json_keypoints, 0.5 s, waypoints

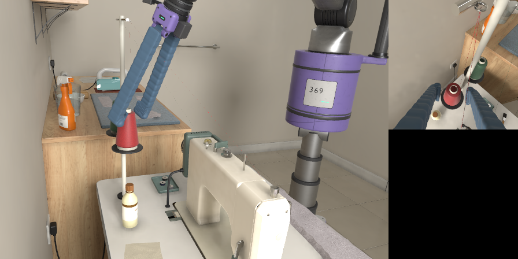R 907 -453 307, -6 -45 -89, -99 13 0, 75. Camera 1633 52 550, -88 -37 -31, -41 91 5
{"arm": {"points": [914.2, -398.6, 414.3, 954.3, -458.9, 307.5, 860.4, -446.9, 307.4]}}

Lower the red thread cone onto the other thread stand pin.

{"arm": {"points": [920.6, -355.4, 498.5, 969.8, -416.7, 391.2, 856.2, -401.9, 391.9]}}
